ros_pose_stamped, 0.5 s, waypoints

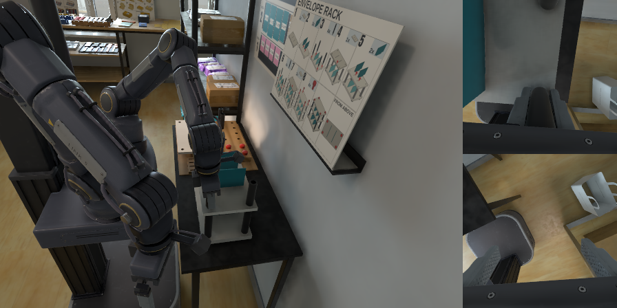R 207 -451 241, 0 0 -100, -33 -94 0, 110. L 345 -212 195, 10 0 -99, 1 -100 0, 24. Base. Camera 250 -751 772, 21 78 -59, 98 -19 9
right_pose: {position: {x: 0.2073, y: -0.4506, z: 0.2413}, orientation: {x: -0.986, y: 0.167, z: -0.002, w: 0.000}}
right_gripper: {position: 0.1100}
left_pose: {position: {x: 0.3451, y: -0.2118, z: 0.1953}, orientation: {x: -0.999, y: -0.007, z: -0.051, w: 0.000}}
left_gripper: {position: 0.0243}
base: {forward: 0.0000, left: 0.0000, turn_left: 0.000}

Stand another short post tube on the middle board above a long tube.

right_pose: {position: {x: 0.2073, y: -0.4504, z: 0.2412}, orientation: {x: -0.986, y: 0.167, z: -0.002, w: 0.000}}
left_pose: {position: {x: 0.3453, y: -0.2114, z: 0.1834}, orientation: {x: -0.999, y: -0.007, z: -0.051, w: -0.001}}
left_gripper: {position: 0.0210}
base: {forward: -0.0001, left: 0.0001, turn_left: 0.000}
